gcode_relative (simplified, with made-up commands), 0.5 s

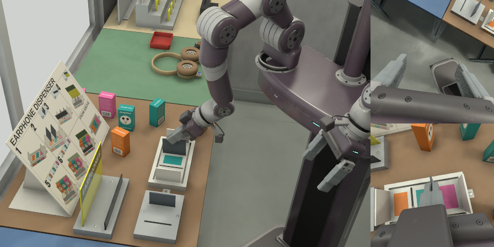R 359 -310 911, 47 -48 -74, -72 -70 0, 3. L 327 204 1164, 38 -21 -90, -48 -88 0, 94. Base. Camera 1106 651 1958, -50 -60 -63, -79 61 5

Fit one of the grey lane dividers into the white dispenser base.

T1 G91 G1 X-1.9 Y2.5 Z-8.0 A-1.8 B-1.5 C0.0 S18.3
T2 G91 G1 X-0.3 Y0.1 Z0.1
